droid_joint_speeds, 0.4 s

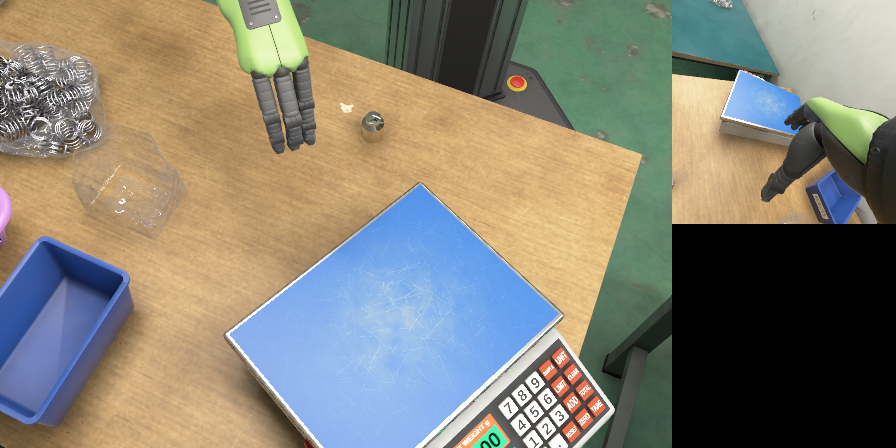R joints -53 87 97 -7 87, 348 -487 256, 0 0 -100, 100 0 0, 96, tips 15 -12 123, 21 106 124, 4 106 125, -13 107 122. Torso joints 922. Camera 822 -598 863, -45 16 -88, 34 94 -1

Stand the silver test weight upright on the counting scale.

[0.00, 0.00, 0.00, 0.00, 0.00, 0.11, 0.000, 0.000, 0.000, -0.010, 0.000, 0.000, 0.000, -0.111, -0.038, 0.000, -0.105, -0.015, 0.000]
